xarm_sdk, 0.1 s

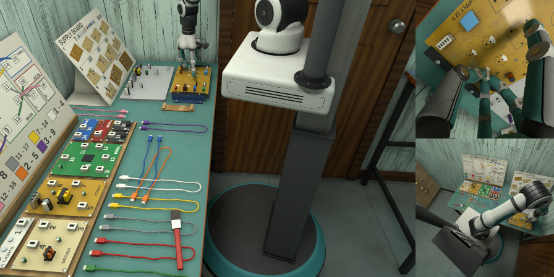R 468 -313 837, 0 1 -100, 97 26 0, 7, tips 0 -11 145, 89 -29 145, 7 10 146, -6 9 146, -92 -30 144. Base. Camera -31 914 1461, 24 -74 -62, -95 -32 1
arm.set_servo_cartesian([467.5, -312.8, 837.2, 179.8, -0.5, 104.9])
arm.set_gripper_position(36)
arm.move_thumb(0.0, -11.0, 145.4)
arm.move_index(89.4, -29.0, 145.2)
arm.move_middle(7.4, 10.2, 145.8)
arm.move_ring(-5.9, 8.6, 146.1)
arm.move_little(-92.2, -30.3, 144.2)
base.move(0.0, 0.0, 0.0)

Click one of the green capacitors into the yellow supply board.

arm.set_servo_cartesian([467.3, -312.8, 834.6, 179.8, -0.4, 104.9])
arm.set_gripper_position(0)
arm.move_thumb(0.0, 9.7, 131.4)
arm.move_index(89.0, -28.8, 145.3)
arm.move_middle(-4.6, -5.9, 133.6)
arm.move_ring(5.2, -7.4, 133.9)
arm.move_little(-92.1, -30.3, 144.3)
